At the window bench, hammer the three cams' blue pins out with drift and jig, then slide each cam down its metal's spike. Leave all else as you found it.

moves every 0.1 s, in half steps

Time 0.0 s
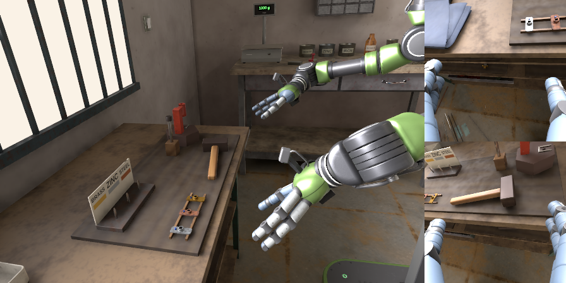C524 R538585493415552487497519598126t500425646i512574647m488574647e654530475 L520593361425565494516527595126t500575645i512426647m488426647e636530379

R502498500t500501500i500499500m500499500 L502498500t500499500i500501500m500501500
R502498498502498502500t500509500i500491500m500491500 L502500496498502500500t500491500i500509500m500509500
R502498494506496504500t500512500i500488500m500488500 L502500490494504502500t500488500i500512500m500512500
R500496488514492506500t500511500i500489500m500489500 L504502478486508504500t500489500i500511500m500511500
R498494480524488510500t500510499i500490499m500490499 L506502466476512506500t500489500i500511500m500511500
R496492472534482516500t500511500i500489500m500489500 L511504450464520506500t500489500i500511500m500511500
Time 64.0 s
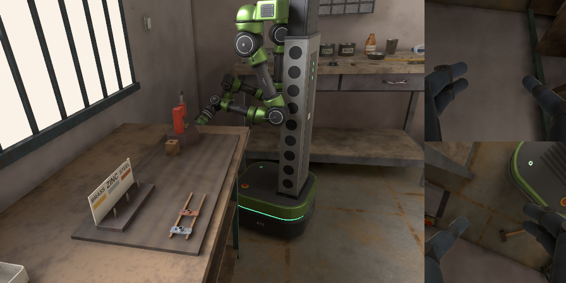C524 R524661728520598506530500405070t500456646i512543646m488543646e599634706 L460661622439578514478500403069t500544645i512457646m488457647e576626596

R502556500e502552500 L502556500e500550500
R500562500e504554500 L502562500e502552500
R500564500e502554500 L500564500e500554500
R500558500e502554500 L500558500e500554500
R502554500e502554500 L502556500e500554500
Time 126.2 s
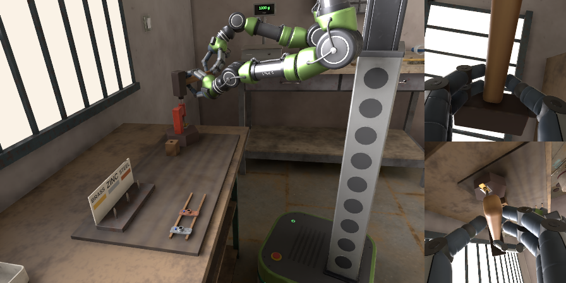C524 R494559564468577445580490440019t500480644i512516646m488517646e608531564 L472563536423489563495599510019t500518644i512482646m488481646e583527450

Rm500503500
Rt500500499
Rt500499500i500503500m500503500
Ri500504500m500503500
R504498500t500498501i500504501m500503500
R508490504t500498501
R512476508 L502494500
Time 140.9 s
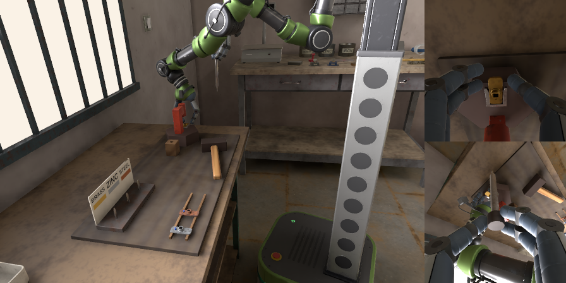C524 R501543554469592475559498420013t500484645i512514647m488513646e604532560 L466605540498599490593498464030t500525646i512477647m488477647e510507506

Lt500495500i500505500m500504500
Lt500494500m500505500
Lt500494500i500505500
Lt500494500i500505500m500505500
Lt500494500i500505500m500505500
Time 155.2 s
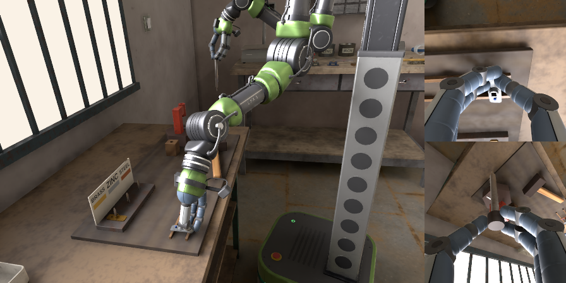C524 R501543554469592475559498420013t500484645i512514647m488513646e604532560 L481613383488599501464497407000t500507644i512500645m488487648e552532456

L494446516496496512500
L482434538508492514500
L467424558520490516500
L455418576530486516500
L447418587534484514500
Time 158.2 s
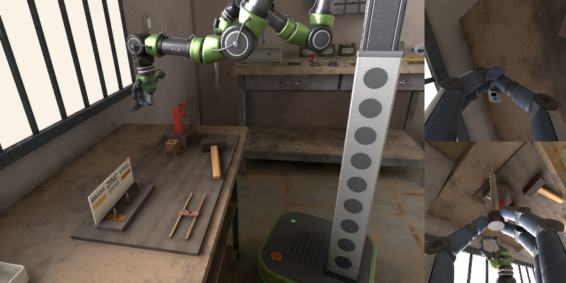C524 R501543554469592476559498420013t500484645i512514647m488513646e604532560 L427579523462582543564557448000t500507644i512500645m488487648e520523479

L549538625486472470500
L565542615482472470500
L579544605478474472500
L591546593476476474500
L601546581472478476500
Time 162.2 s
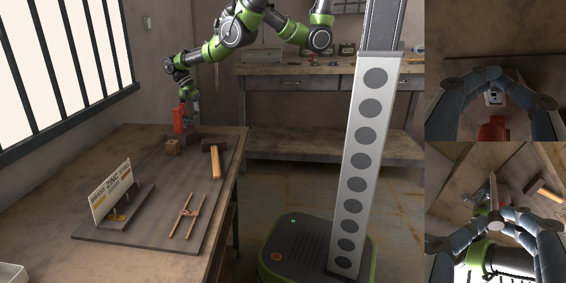C524 R501543554469592475559498420013t500484645i512514647m488513646e604532560 L467605540488599493592508461000t500507644i512500645m488487648e520517500

Lt500507500i500488501m500499497
Lt500513501i500481502m500493498
Lt500514502i500483502m500491500
Lt500509501m500493501
hold
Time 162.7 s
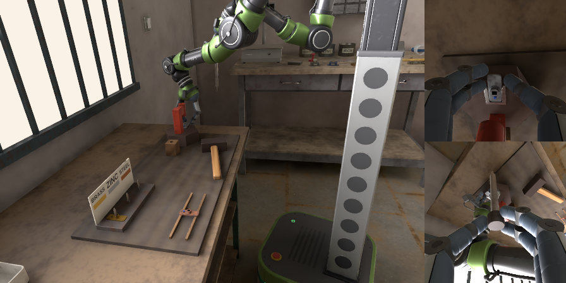C524 R501543554469592475559498420013t500484645i512514647m488513646e604532560 L467605539488599493592508461022t500520645i512482647m488480647e521517499

Li500498500
Lt500503500i500496500m500497500
L504496506504500502500i500497500
L504492514508498506500
L506488528514496510500
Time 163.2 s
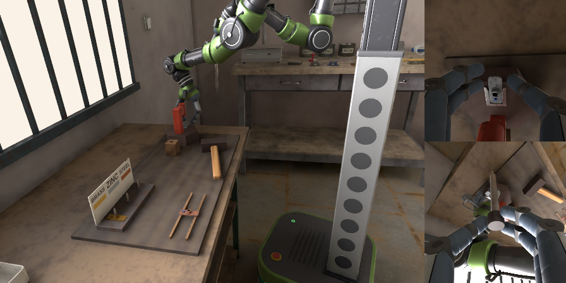C524 R501543554469592475559498420013t500484645i512514647m488513646e604532560 L467604540486599496592511462029t500524645i512477647m488477647e522518499

L508486538518494512500
L508486536518496510500
L506488528514496508500
L504492516510498506500
hold
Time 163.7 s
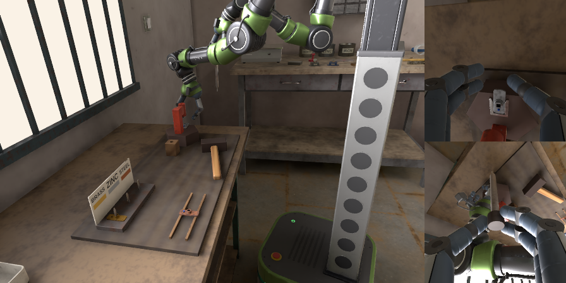C524 R501543554469592475559498420013t500484645i512514647m488513646e604532560 L468602547480598505592521466030t500524645i512477647m488477647e526521496

L502498502
L502500500500500500500
hold
hold
hold
L504496498502502502500t500506500i500494500m500494500
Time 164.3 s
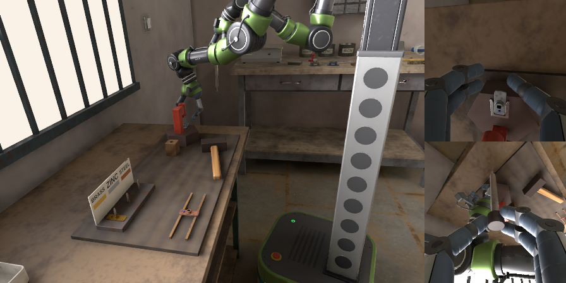C524 R501543554469592475559498420013t500484645i512514647m488513646e604532560 L468602547480598505592521466030t500524645i512477647m488477647e527521496

L508494496506506502500
L512492494514514506500
L516488494520522508500
L520482490528534514500
R500498498 L526476484534542516500
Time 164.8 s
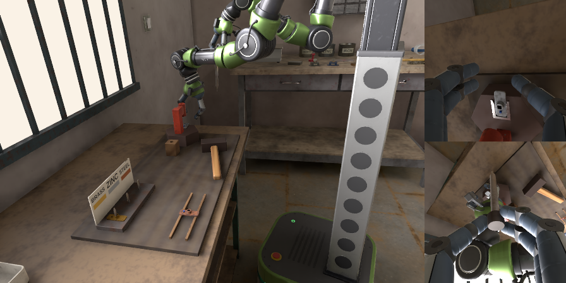C524 R501543554469592475559498420013t500484645i512514647m488513646e604532560 L470600546476595521584531456041t500530645i512472647m488471647e533526490

R492496494500502500500 L532474474536554520500
R482494486500504500500 L534472466538562522500
R462490474498508498500 L534474456534570524500
R444488463498512498500 L533476448530574522500
R430486455498514498500 L531478440524578522500
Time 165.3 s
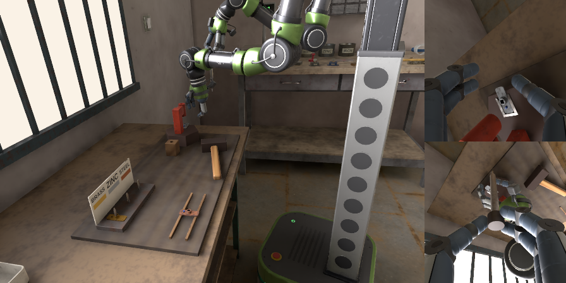C524 R494541550469592476555497417013t500484645i512514647m488513646e598531559 L477594539481582555551556434041t500530645i512471647m488471647e550532474

R425488451498516500500 L531482434518580520500
R423492449500516500500 L529484428512582520500
R425496449500516500500 L529488424508582518500
R425498449500516500500 L527492420504582518500
R425502449500516502500 L525496418500584516500
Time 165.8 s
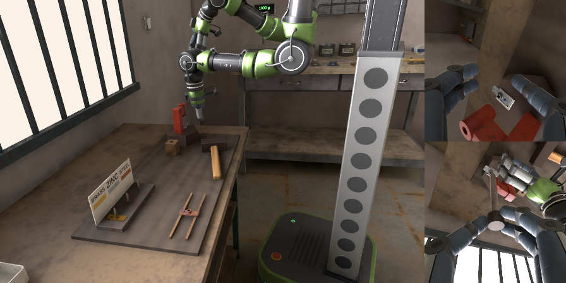C524 R477540539467592480545496411013t500484645i512514647m488513646e581526553 L483592524507576565499565424041t500530645i512471647m488471647e558533468

R427508449502516502500t500506498m500494497 L525502416498584516500
R430512453502514502500 L523506414494584514500
R446510461502510502500t500507498i500492497m500493497 L523510414494584514500
R462506474502508502500t500509497 L523514416492584516500
R482502486t500507498m500494498 L523520418490582518500
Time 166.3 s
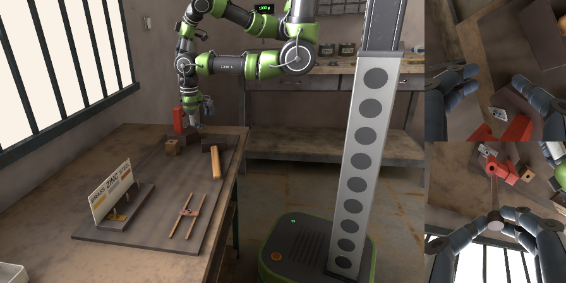C524 R464543530465592484537498407013t500483645i512514646m488513645e570519547 L488594505535580549448560439041t500530645i512471647m488471647e561533466

Rt500506498i500493498m500495498 L523526420488582518500
L523530424486580522500
L521534428486580524500
L521536436486572526500
L519534444484564526500
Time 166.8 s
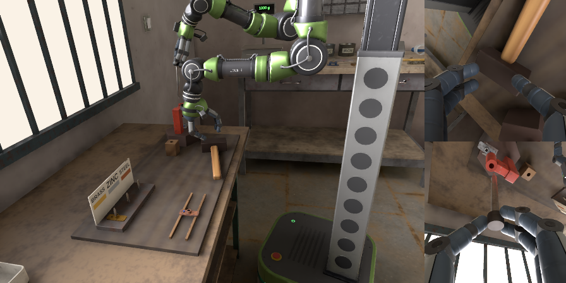C524 R464543530464592484537498407013t500483645i512514647m488513645e569518546 L492601489540590518414544474041t500530645i512471647m488471647e567533465

L518530456486552524500
L514524468488542520500
L512518480492530516500
L508512488494518512500
L506506494496510506500
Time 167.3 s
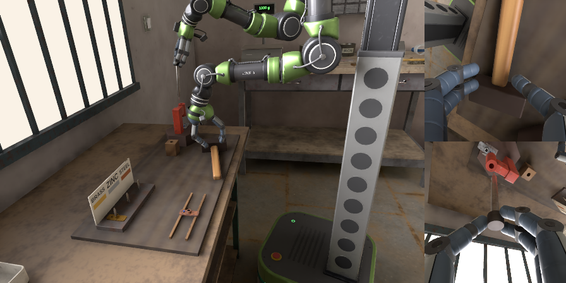C524 R464543530464592484537498407013t500483645i512514647m488513645e569518546 L494606483531595502405531494041t500530645i512471647m488471647e576532463

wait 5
L502498502
R504498502
hold
L504500502
hold
hold
hold
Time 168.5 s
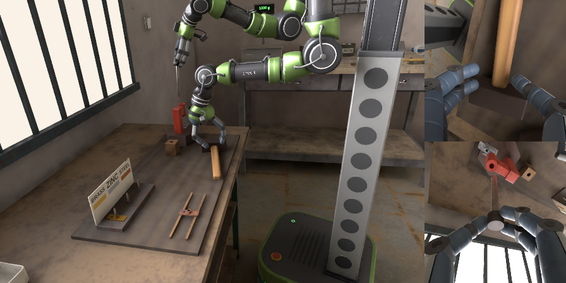C524 R464543530464592484537498407013t500483645i512514647m488513645e569518546 L494606483531595501405531495041t500530645i512471647m488471647e576532462

R504508500502500498500 L502504500500500504500
R504516500504502494500 L502510500500500508500
R502526500506502492500 L504518500500500510500
R502530500506502494500t500507498i500493497m500496499 L504522500500500512500
R502532500504500496500 L504524500500500510500
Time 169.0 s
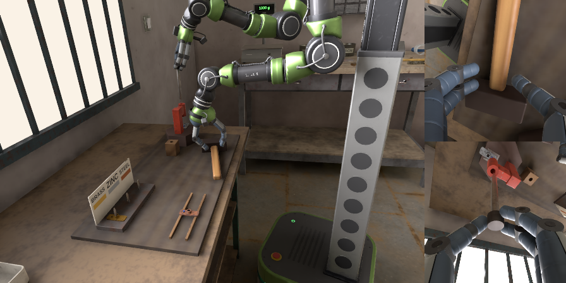C524 R464547530468594487536500407013t500483645i512514647m488513645e568518546 L494609483527596501404527495041t500530645i512471647m488471647e578532462

R502532500 L504522500500500510500
R504534500 L504520500
R504536502 L504516500
R504544502 L502514500
R502552502 L502512500
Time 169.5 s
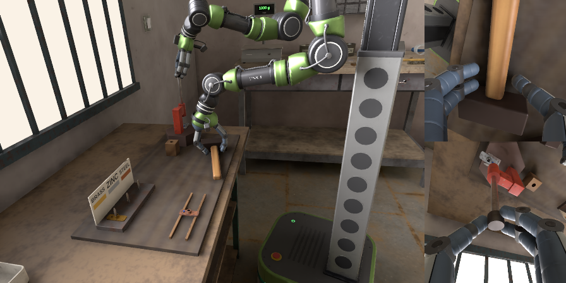C524 R464555530468594488536500407014t500483645i512514646m488513646e569518546 L494613483523597501403523495041t500530645i512471647m488471647e579532461

R504562500
R504564500 L502504500
R504558500
R504546500
R502528500
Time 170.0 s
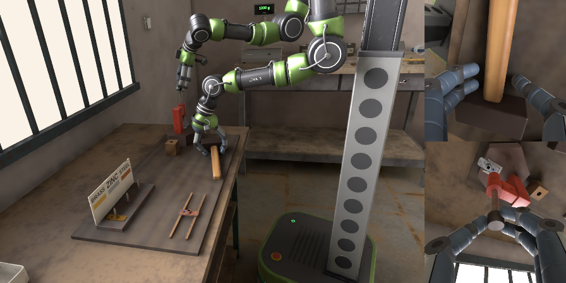C524 R464567530469594488536500407014t500483645i512514646m488513646e570519546 L494615483523597501403523495041t500530645i512471647m488471647e579532461

hold
hold
hold
R502502502t500509497i500491497m500494498 Lt500496500i500505500m500504500
R502506502500500498500t500516493i500486494m500488495 Lt500495500m500505500
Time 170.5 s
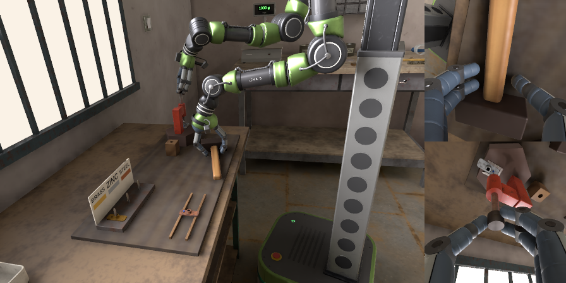C524 R464570530469594488536500407013t500484645i512514646m488513646e570519546 L494615483523597501403523495038t500528645i512473647m488473647e579532461

R502508502t500521490i500482492m500484493 Li500505500m500505500
R502508500t500516493i500486494m500488495 Lt500495500i500505500m500505500
Rt500505499i500495499m500497499 Lt500495500i500505500m500505500
Rt500498500i500501500m500502500 Lt500495500i500505500m500505500
Rt500497500i500502500m500503500 Lt500495500i500505500m500505500
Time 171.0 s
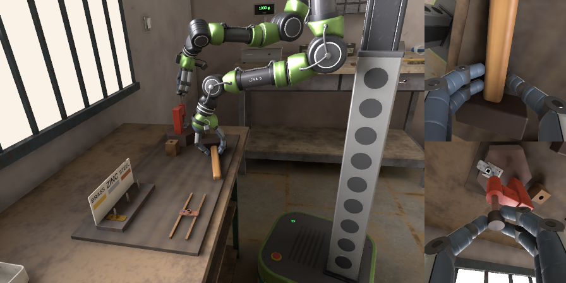C524 R464571530470594488536500407015t500483645i512515647m488514646e570519546 L494615483523597501403523495025t500521645i512480647m488479647e579532461

Rt500496500i500503500m500504500 Lt500498500i500501500m500501500
Rt500496500i500504500m500505500 Lt500489496i500510497m500509497
Rt500494501i500507500m500507501 Lt500477489i500519492m500519492
Rt500496501 Lt500469482i500527487m500526488
Ri500504500 Lt500470484i500526488
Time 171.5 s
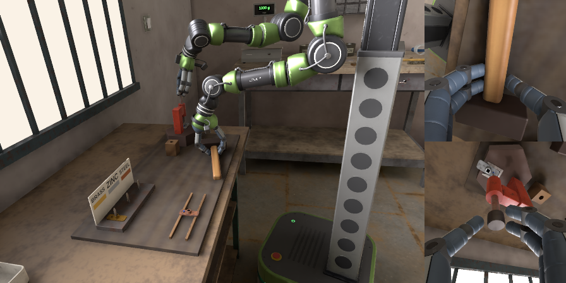C524 R464571530469594488536500407028t500476646i512522647m488521646e570519546 L494615483523597501403523495020t500518644i512481646m488481646e579532461

Rt500499500m500502500 Li500526488m500526488
R504496502 L504494502m500526489
R504488502m500501500 L502484502500500496500
R504476502t500496500i500504500m500505500 L502470502500498492500
R510458508498498500500t500495500i500505500m500506500 L498450502502492486500
R520448520494496500500 L498436504502484482500
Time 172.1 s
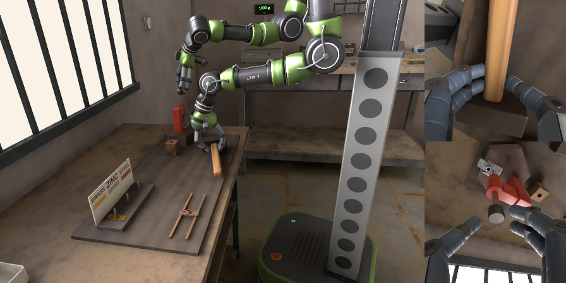C524 R464567531470594487537499407037t500472646i512526647m488526646e570519546 L494611483528596502404528493020t500518644i512481646m488481646e578532462

R537448548484488498500 L496424506504472480500
R557456575476482498500 L496426510504464480500
R571462593472476500500 L494430514504458482500
R579462597472472504500 L494436516504456480500
R583460597476470510500 L490440518506456480500
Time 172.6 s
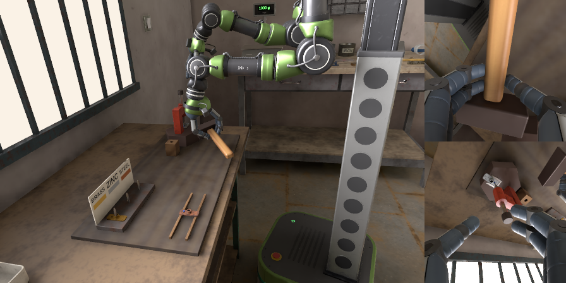C524 R476558547473591467550484415040t500471646i512528647m488528646e582526557 L493598486539591515414542469020t500518644i512482646m488481646e572533464

R585460593480470516500 L488440520508456480500
R587458589484472522500 L484442522508456482500
R587458585486474526500 L484442524510456482500
R583458577492476528500 L482442528512456482500
R575462569496480528500 L482442530514458482500
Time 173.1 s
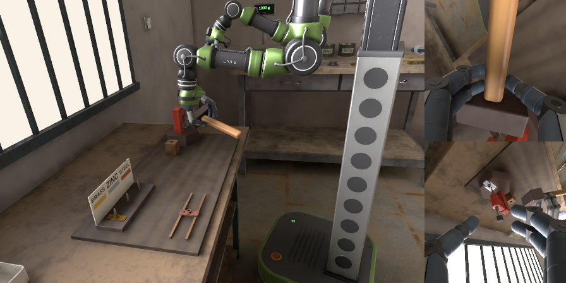C524 R493549564467581452568486428040t500471646i512528647m488528646e602532564 L490587491543583535435555448020t500519644i512482646m488482646e564533466

R557470551498484524500 L480444534514458484500
R540478534500490518500 L478446534516458484500
R522488518 L476448536516458486500
L474448538518458486500
L474450540520458488500
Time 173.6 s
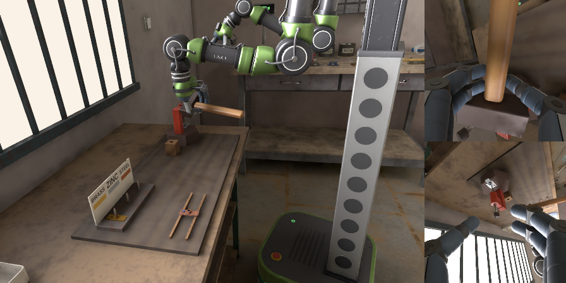C524 R499545570462578450574493433040t500471646i512528647m488528646e611533563 L484576500537574557459568439020t500519644i512482646m488482646e557533467

L474450542520458488500
L474452542522458490500
L476452544522458492500
L476454544524458494500
L476456546524458494500
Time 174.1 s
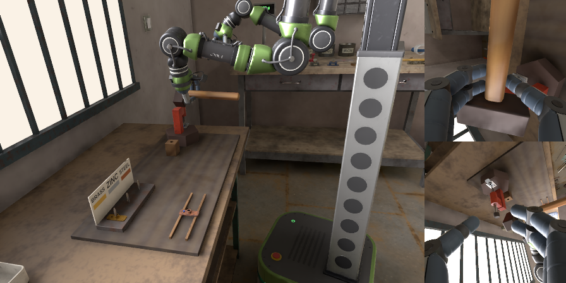C524 R499545570462578450573492433040t500471646i512528647m488528646e611533563 L478567510520561577483579442020t500520644i512483646m488483646e555533467

R504498500 L478460546526458496500
L478462548526460496500
L480464548526460498500
L480464548526460500500
L482466546528460502500i500523490m500523489
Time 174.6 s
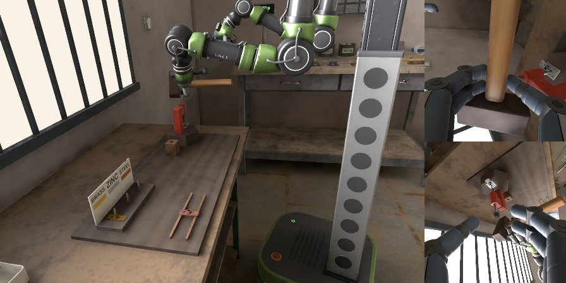C524 R499545570462578450573492433040t500471646i512528647m488528646e611533563 L472560520496545589500589455020t500520644i512484646m488484646e558533466

L486470544528460504500
L488472542528460506500
L490476542528460508500
L494480540528460510500
L498482538528460510500
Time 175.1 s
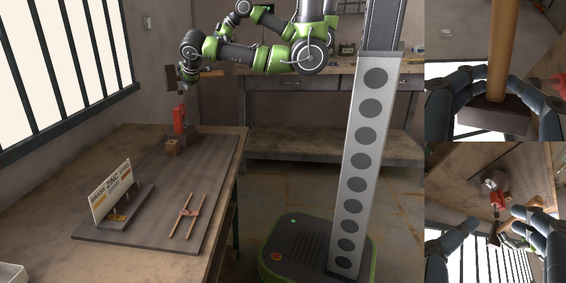C524 R500545570462578450573492433040t500471646i512528647m488528646e611533563 L468556530467526591507597475019t500521645i512484646m488484646e568533465

L502486534526460512500
L506488530526462514500
L512494526526462518500
L516496522524462520500i500521491m500521491
L522502516522464520500
